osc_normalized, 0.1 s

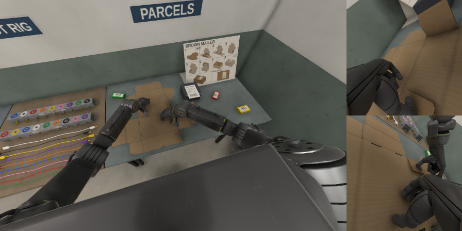R 470 -76 15, 1 1 -100, 64 77 1, 39, tips 13 14 104, 18 66 105, 3 66 105, -11 66 102, -23 68 92. L 611 28 11, 10 -6 -99, -82 56 -12, 24, tips 14 -14 90, 13 -65 91, 5 -37 62, -9 -34 56, -18 -33 50. Base. Head -16 58. Camera 113 -20 662, 51 -14 -85, -27 -96 0

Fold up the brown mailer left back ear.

[0.000, 0.000, 0.000, 0.000, 0.000, 0.000, 0.40, 0.000, 0.000, 0.000, 0.000, 0.000, 0.000, 0.000, 0.000, 0.000, 0.000, 0.000, 0.000, 0.000, 0.000, 0.000, -0.025, -0.001, 0.013, 0.002, 0.001, -0.008, 0.36, 0.000, 0.000, 0.000, 0.000, 0.000, 0.000, 0.000, 0.000, 0.000, 0.000, 0.000, 0.000, 0.000, 0.000, 0.000, 0.000, 0.000, 0.000, 0.000, 0.000]
